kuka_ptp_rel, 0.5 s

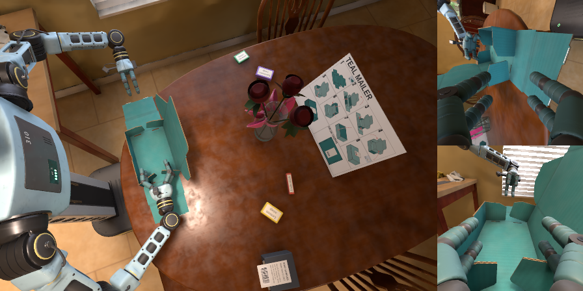R joints 8 48 -48 95 140 -53 -29, 343 -53 846, 0 99 -11, 100 1 8, 82, tips 19 -49 131, 19 49 131, -19 49 131, -19 -48 131. L joints -9 60 -10 81 126 -84 -103, 346 314 837, -3 -90 -44, -13 44 -89, 50, tips 19 33 131, 19 -33 131, -19 -33 131, -19 33 131. Torso joints 714. Base. Camera 511 -300 1825, 10 25 -96, 94 -34 1

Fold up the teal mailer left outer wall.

R: GRIP(82.5)
L: PTP_REL {A1 -6.53, A2 1.71, A3 2.52, A4 4.10, A5 -2.42, A6 5.04, A7 -2.66}
L: GRIP(49.4)
